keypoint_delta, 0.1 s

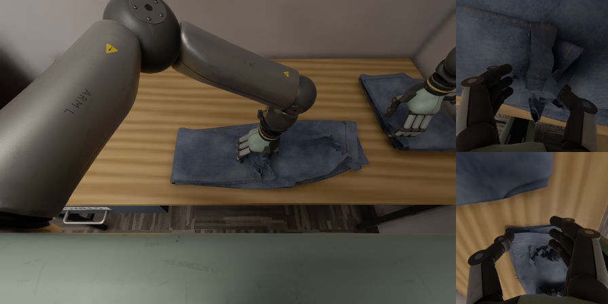R 535 523 402, -1 100 0, -1 0 -100, 60, tips 0 -40 145, 23 38 147, 0 38 147, -23 37 147. L 85 599 328, -16 98 7, 99 16 0, 66, tips 0 43 145, 23 -41 147, 0 -41 147, -23 -41 147. Base. Head 0 60. Camera 1426, 0 87 49, 100 0 0

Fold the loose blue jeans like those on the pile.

R500500500500500500500500500t500500500i500500500m500501500r500501500 L498499501506498498514506499t500501500i500500500m500500500r500500500 B500500500
